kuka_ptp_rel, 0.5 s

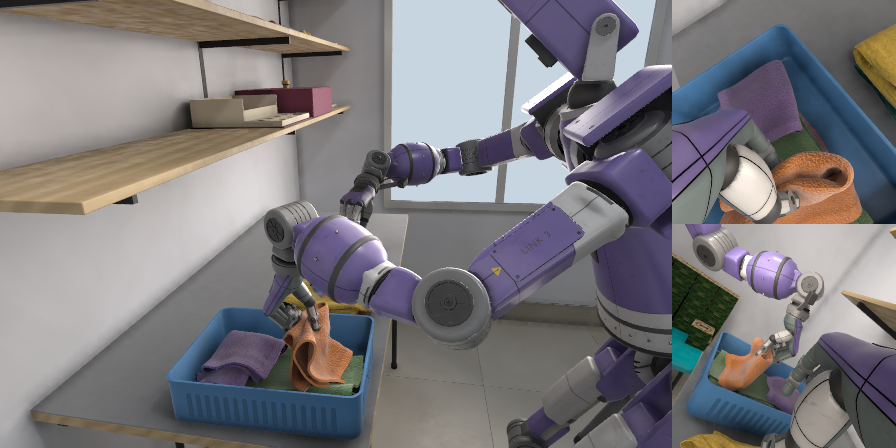R joints 75 56 -57 95 120 -52 -62, 502 -129 211, 9 40 -91, 20 89 41, 27, tips 15 18 124, 15 77 126, 7 43 75, -10 40 66. L joints 71 23 -37 79 45 -99 33, 540 143 130, -50 -12 -86, -87 1 50, 0, tips 15 -35 124, 17 -55 123, 6 -45 63, -11 -43 56. Torso joints 454. Base. Camera 317 816 569, 22 -92 -32, -97 -23 -3

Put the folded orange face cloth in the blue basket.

R: PTP_REL {A1 0.00, A2 0.03, A3 0.00, A4 0.06, A5 -0.01, A6 0.03, A7 0.03}
R: GRIP(27.5)
L: PTP_REL {A1 0.94, A2 -1.94, A3 -1.74, A4 -6.52, A5 -2.32, A6 4.55, A7 -3.21}
